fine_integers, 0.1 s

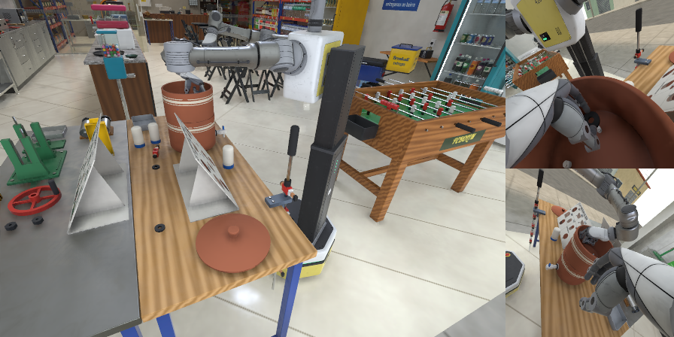R 645 18 1189, 0 0 -100, -27 96 0, 36, tips 14 25 134, 25 77 136, 6 77 136, -11 43 71. L 506 310 1062, -13 18 -97, 82 58 0, 16, tips 16 -27 122, 18 -72 123, 7 -47 75, -11 -44 66. Base. Camera -402 1214 1481, 44 -72 -54, -84 -54 4
64550,1757,118875,-4208,31113,10,3575,1432,2479,13419,2527,7690,13553,644,7658,13554,-1065,4347,7127,50551,31032,106168,-13535,-26055,-1506,1596,1586,-2749,12244,1762,-7213,12339,711,-4717,7477,-1069,-4423,6631,0,0,0

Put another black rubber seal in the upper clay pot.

64495,1821,118902,-4211,31107,9,3622,1464,2492,13428,2515,7734,13500,645,7651,13558,-1064,4347,7137,50662,30415,106557,-14224,-25707,-1566,94,1492,-3057,12194,1794,-6949,12260,708,-4717,7556,-1070,-4425,6622,-3,10,-6
